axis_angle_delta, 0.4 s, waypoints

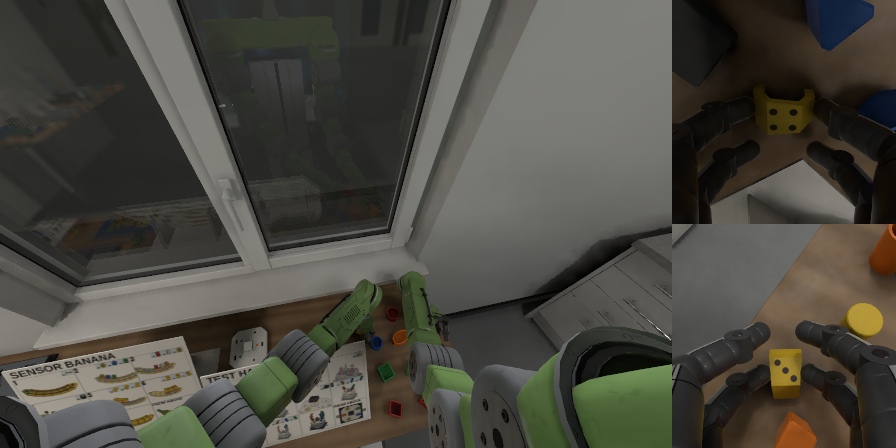R 331 -408 38, -52 -42 -74, -63 78 0, 17, tips 18 -17 147, 18 16 147, -18 20 147, -18 -18 147. L 383 -111 19, -15 10 -98, -56 -83 0, 40, tips 19 27 147, 18 -28 147, -18 -26 147, -18 26 147. Base. Camera 112 -9 923, 68 -7 -73, -10 -100 0

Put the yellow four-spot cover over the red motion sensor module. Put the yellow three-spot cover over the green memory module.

right position: 0.0 0.0 0.0; rotation: 0.87 0.33 0.35 0.1; gripper: 0.5; thumb: 0.0 0.4 -0.2; index: 0.0 -0.8 -0.3; middle: 0.0 -0.8 -0.3; ring: 0.0 1.0 -0.4
left position: -0.1 0.0 0.0; rotation: -0.24 0.90 -0.37 0.2; gripper: 2.3; thumb: 0.0 -0.8 -0.1; index: 0.0 1.1 -0.2; middle: 0.0 0.9 -0.2; ring: 0.0 -0.9 -0.2
base: 0.0 0.0 0.0
